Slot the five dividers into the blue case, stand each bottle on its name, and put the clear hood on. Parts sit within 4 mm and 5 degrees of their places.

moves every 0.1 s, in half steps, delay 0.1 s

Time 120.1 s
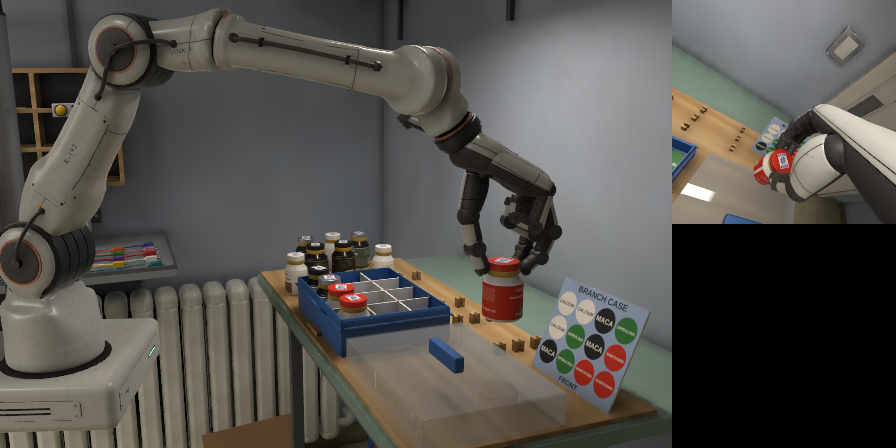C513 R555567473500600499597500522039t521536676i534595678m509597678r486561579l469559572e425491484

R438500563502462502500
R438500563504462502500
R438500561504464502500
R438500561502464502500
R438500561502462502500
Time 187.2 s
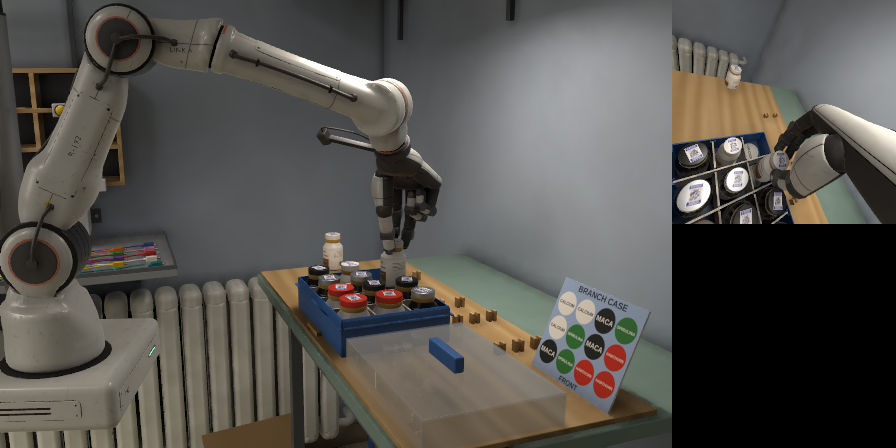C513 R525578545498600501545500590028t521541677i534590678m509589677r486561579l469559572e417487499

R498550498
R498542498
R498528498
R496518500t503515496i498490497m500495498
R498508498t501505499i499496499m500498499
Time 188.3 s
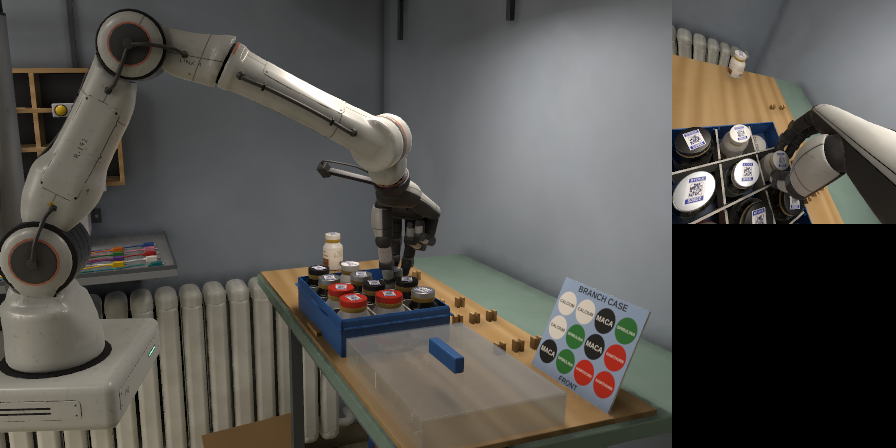C513 R525592545498600501545500590033t521538677i534593679m509592678r486561579l469559572e421488500

Rt500498499i499503499r500497508l501497507
Rr500499506l501499504
Rt500501500r500500504l502497505
Rr500500503l501498504
Rr500500503
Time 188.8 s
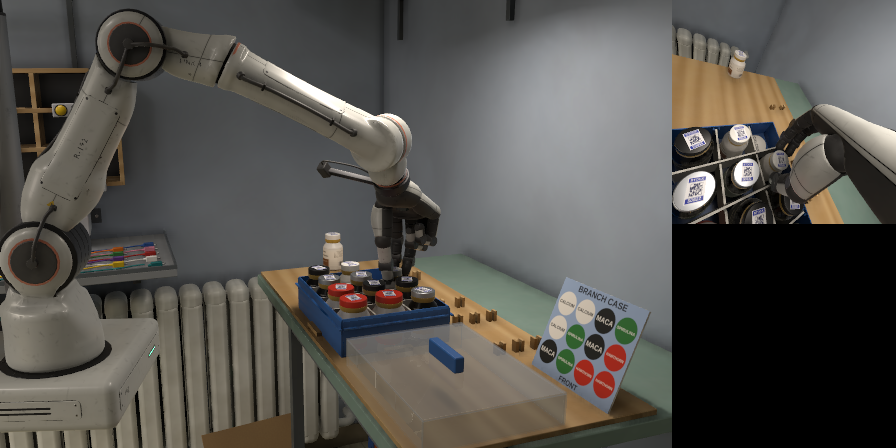C513 R525592545498600501545500590041t521535676i534598678m509597678r486557587l469556579e421488500

Rr500500503l500500503
Rr500500503
Rr500500503l500501502
hold
R496498500
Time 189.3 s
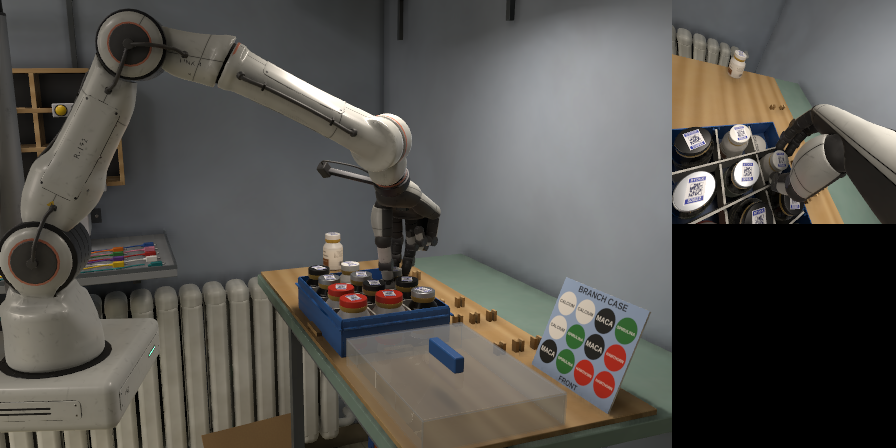C513 R525592545498600501545500590041t521535677i534598678m509597678r486557593l469555584e421488500

hold
R498498500
hold
R498498500
hold
R498490500
R498478498
R495460507t500499500i500501500m500502500
R487446525
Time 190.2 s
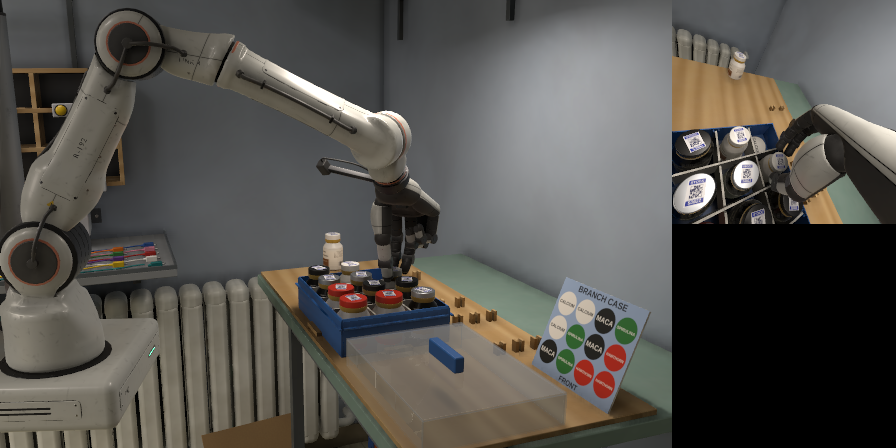C513 R525590546498600501545500589041t521535677i534598678m509597678r486557593l469555584e420488500

R477450552
R468476581
R463496600
R463502604
R461498602500500498500
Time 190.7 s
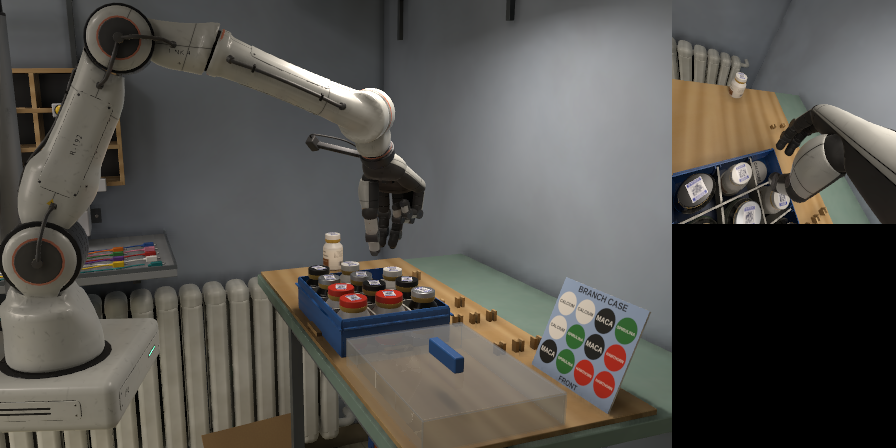C513 R519582562498600500545501589043t521534677i534599678m509599678r486557593l469555584e415486504

R461498600
R461498600
R461498602
R461500600502500498500
R461500602
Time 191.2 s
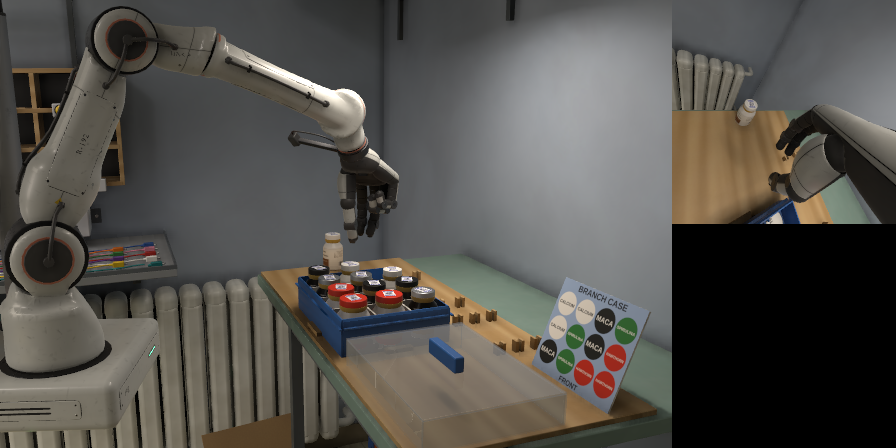C513 R509582590498600499545501589043t521534677i534599678m509599678r486557593l469555584e412486512

R463498602
R463498600502500498500
R464498592
R468498581
R476498560502500498500
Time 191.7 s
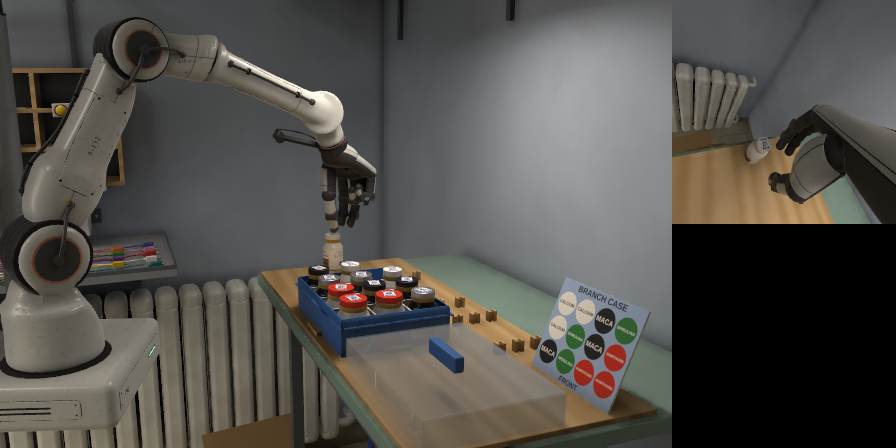C513 R499582618499600499545501589043t521534677i534599678m509599678r486557593l469555584e413489522

R485498538
R492496519
hold
hold
hold
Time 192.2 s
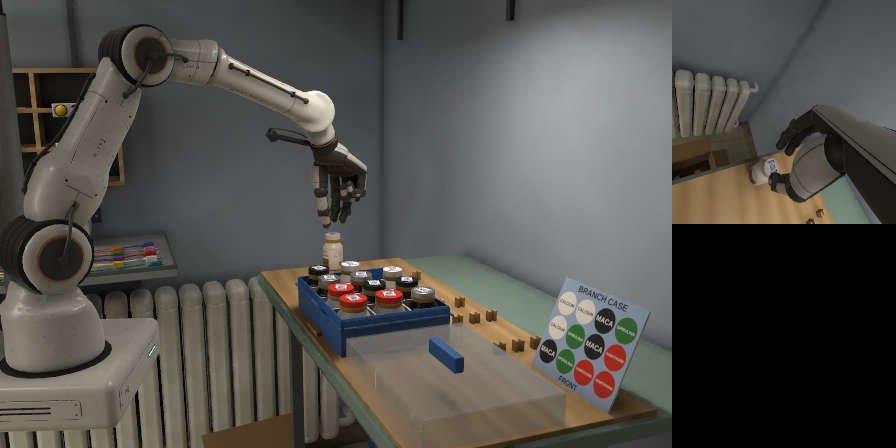C513 R495582628500600499545501589043t521534677i534599678m509599678r486557593l469555584e413491526

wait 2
R498498498
R498500498
R498510498
R499520496
R499534496
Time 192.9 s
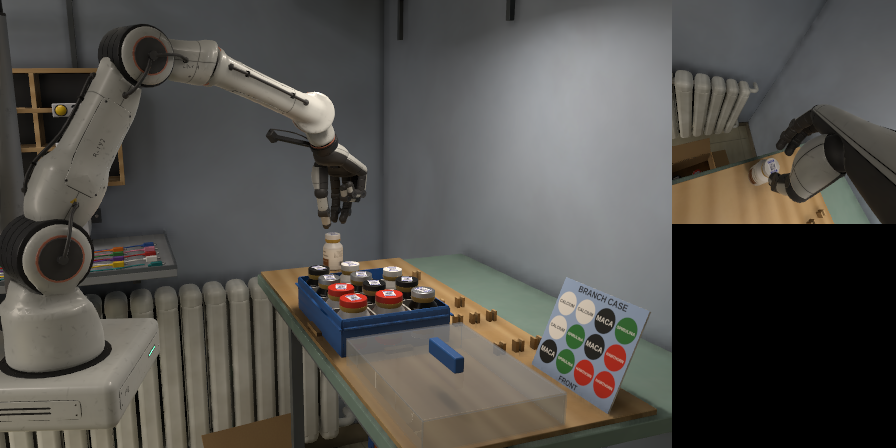C513 R495583628500600500545500589043t521534677i534599678m509599678r486557593l469555584e414491526

R499542496
R499536496
R498522498
R498508498
hold
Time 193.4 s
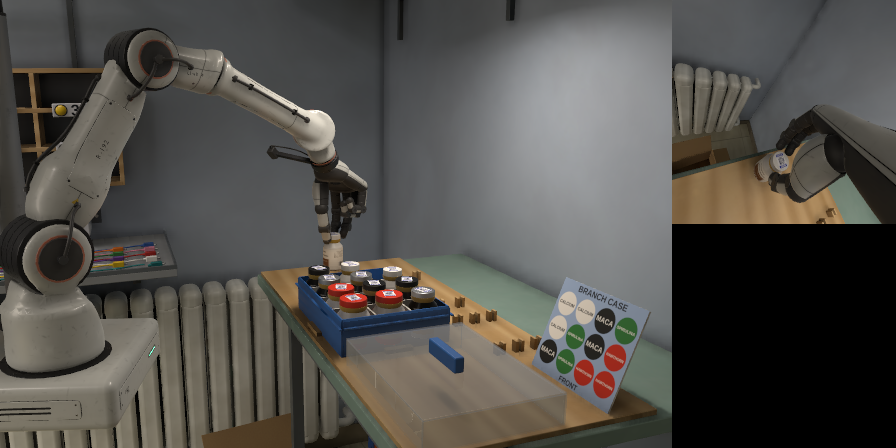C513 R495592627500600500545500589043t521534677i534599678m509599678r486557593l469555584e415493528

hold
Rt500503500i500499500m500498500
Rt500506500i500496500m500496500
Rm500496500
Rt500505500i500496500m500496500
Rt500504500i500496500m500496500
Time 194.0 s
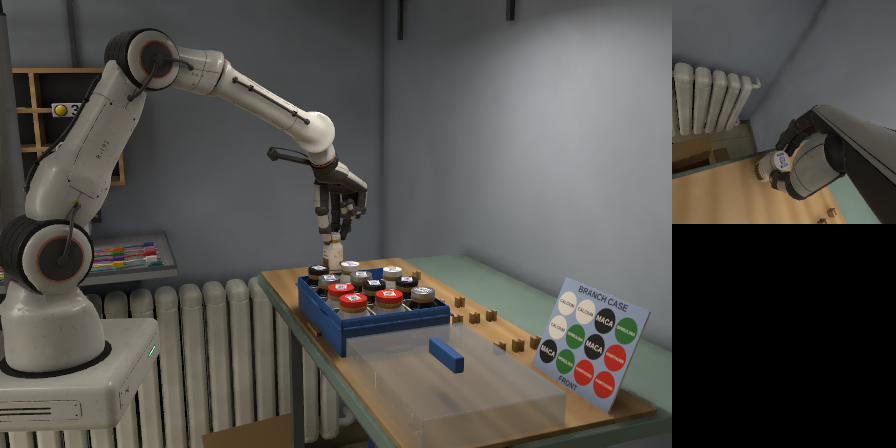C513 R495593627500600500545500589035t521539677i534596678m509596678r486557593l469555584e415493528

Rt500504500m500496500
Rt500500499i500501500m499500500
Rt501507498i500498499m499498499r500500499l501500499
Rt501514496i499494499m499495498r500500496l501501496
Rt502519495i499491498m500492497
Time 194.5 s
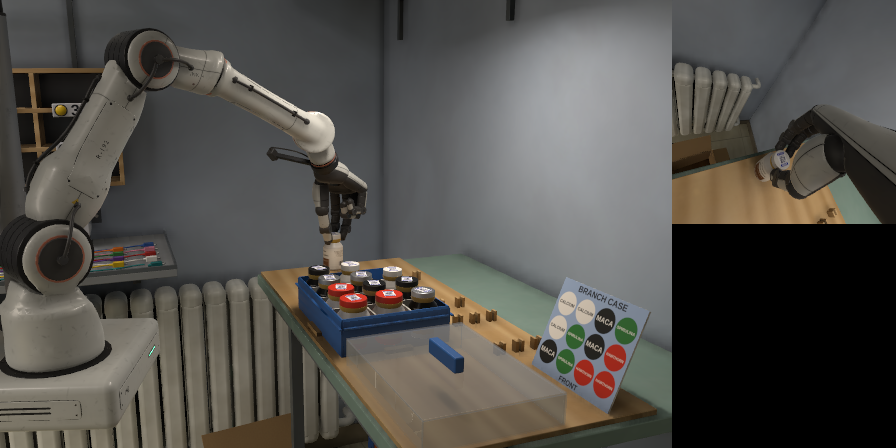C513 R495593627500600500545500589030t521542676i534594678m509593678r486557593l470555584e415493528

R498496498m500492497r500500496l501501496
R498484498i499490497m500492497r500500496l501501497
R498466498r500500496l501501497
R498438498r500501496l500501497
R499414496i498491498r500501496l500501497
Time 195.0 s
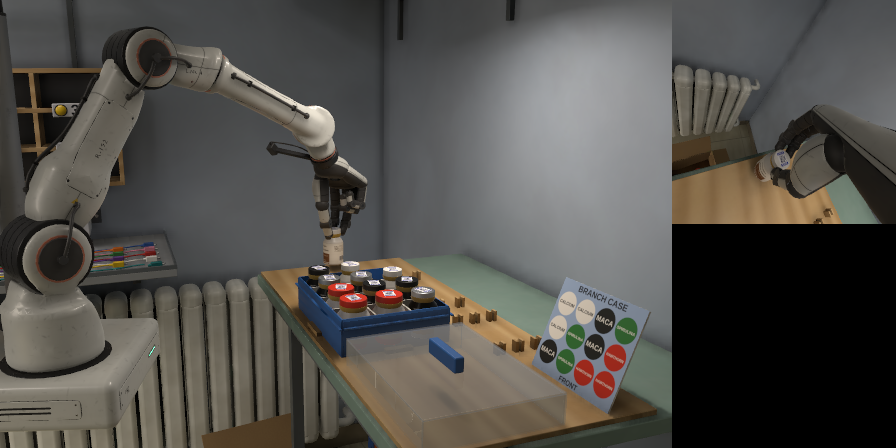C513 R495588627500600500545500589028t521543676i534593678m509592677r486557586l470557578e415492527

R501398488
R505402474r499501496l500501497
R517434442
R529468411
R537492396r500502498l500501499
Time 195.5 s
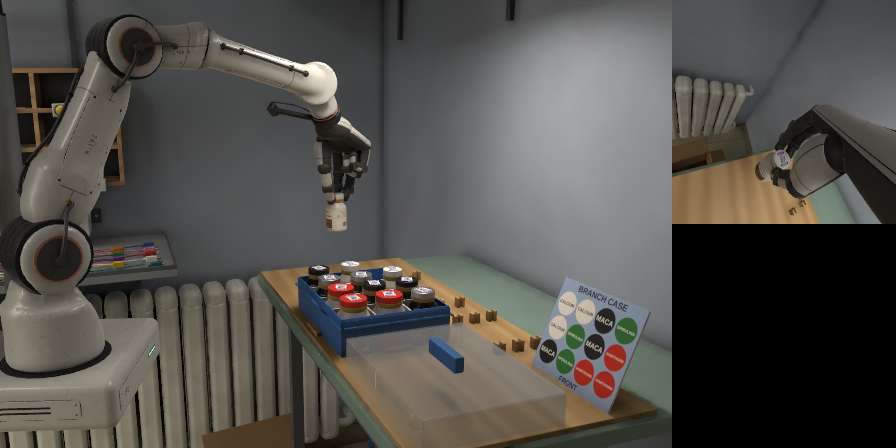C513 R498567619500600500545500589028t521543676i534593678m509592677r486559581l469559573e410488521

R537498394
R535500394
R536500392
R534500393
R533500395
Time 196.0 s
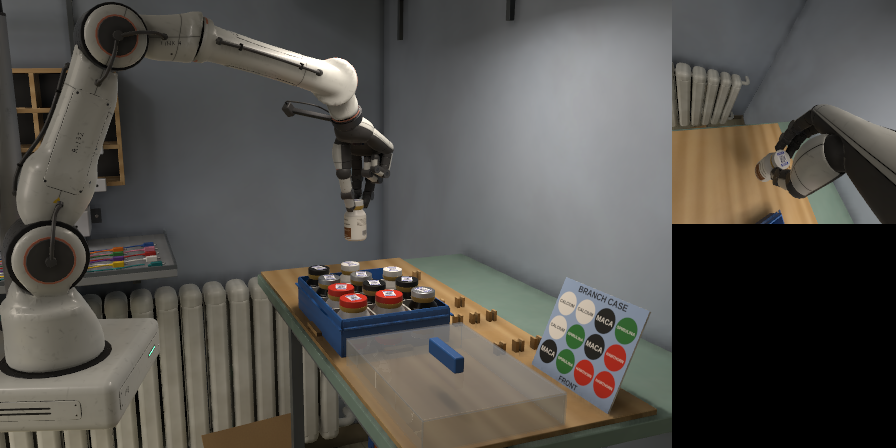C513 R509566591500600501545499589028t521543676i534593678m509592677r486560579l469560572e409485510

R535498398
R533500401
R527500417
R520500434
R513500457
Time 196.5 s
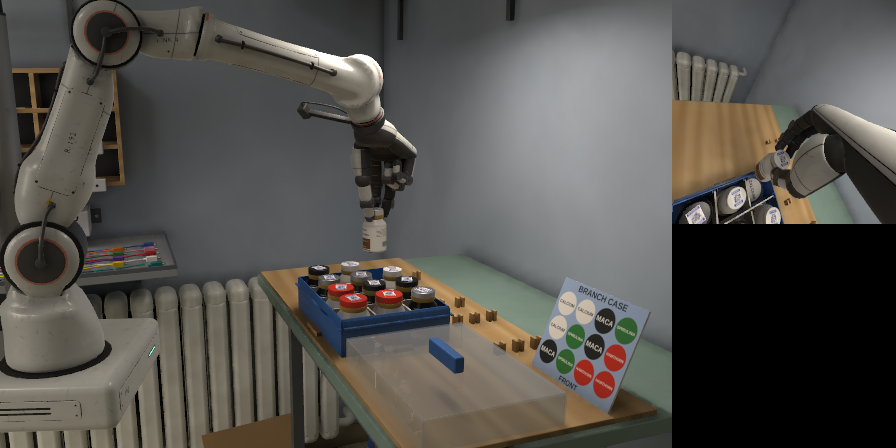C513 R517566566500600501545499589028t521543676i534593678m509592677r486560579l469560572e409484504

R507500473
hold
R499498496t501516495r499501500
R496498498498500500500
hold
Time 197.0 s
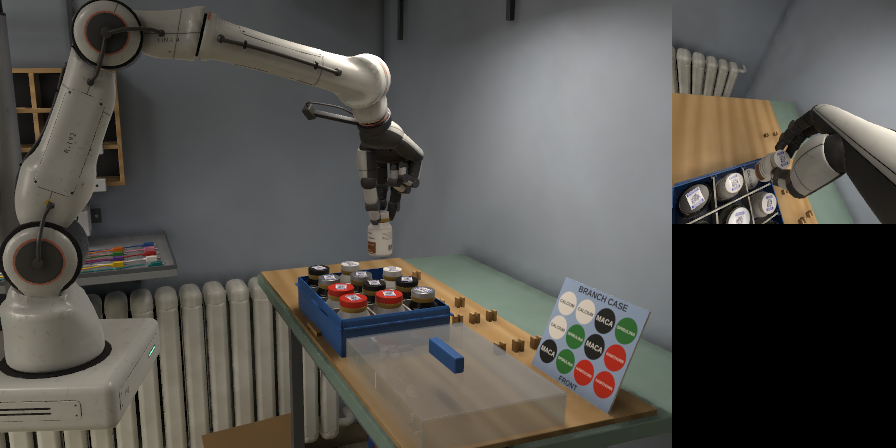C513 R519567561500600500545500589028t521543676i534593678m509592677r486561580l469560572e411484503

R498496498
hold
hold
hold
R499508496504500500500
R499520494506502501500
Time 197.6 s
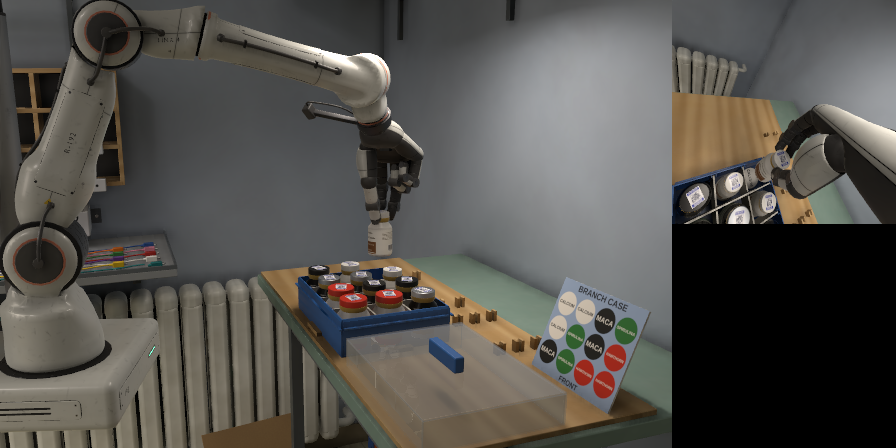C513 R519567561500600500545501589028t521543676i534593678m509592677r485561580l469560572e411484503

R499536494506502501500
R498546498
R498544500
R498538500
R498542498
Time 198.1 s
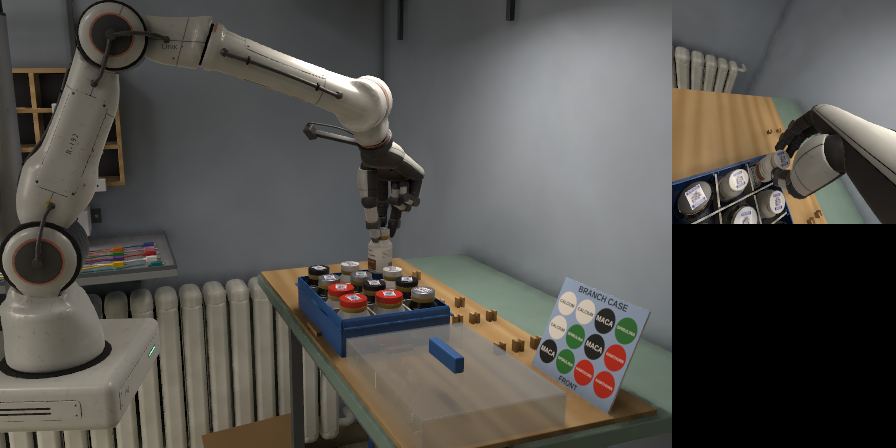C513 R519576561499600503545498589028t521543676i534593678m509592677r485561580l469560572e413485503

R496550498
R498548498
R498542498t502516496i498490497
R498530498
R496518498t501512497i499492498m500494498
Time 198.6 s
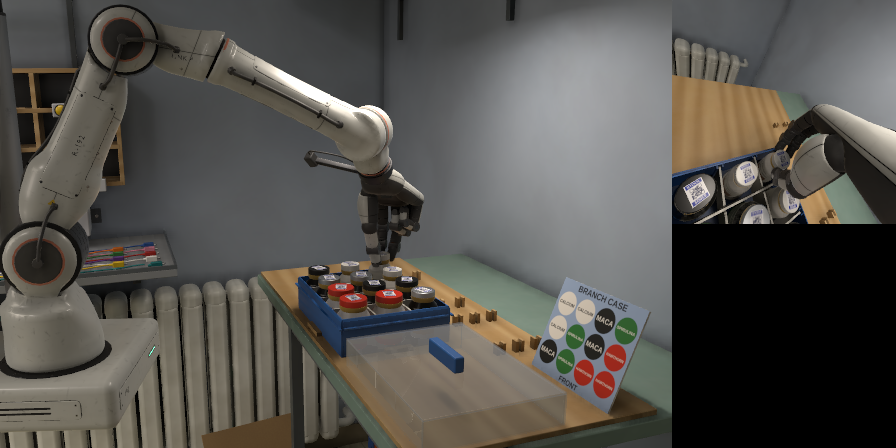C513 R519589561499600503545498589028t521543676i534593678m509592677r485561580l469560572e417487503

R496506498t500504499i500498499m500498499
Rt500500499i500501500m500501500
Rt500499500i500502500m500502500
Rt500499500i500502500m500502500
Rt500498500i500503500m500503500
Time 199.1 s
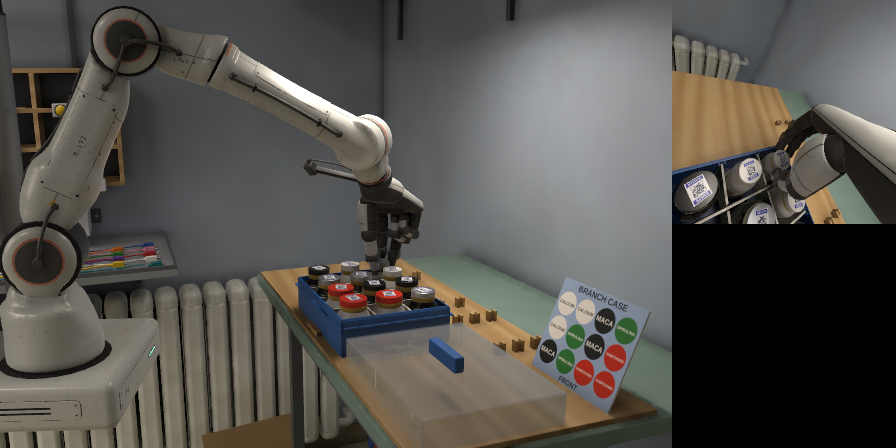C513 R519592561499600503545498589031t520541676i534595678m509593677r485561580l469560572e417487504

Rt500497500i500503500m500503500
Ri500501500m500502500r500500501l500500501
Rt501497500r500498506l500500504
Rm500501500r500498505l501497507
Rt501498500r500498509l502495506
Rt500499501l501497505
